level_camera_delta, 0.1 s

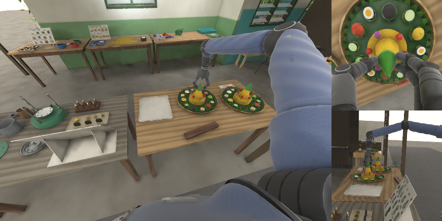R 319 611 887, 0 100 -1, -93 0 37, 42, tips 0 -34 177, 15 30 178, -15 32 178. Base. Camera 1553, 0 72 69, 100 0 0

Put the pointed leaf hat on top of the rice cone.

R501502500500500500510t500494500i500508500m500506500 B500500500
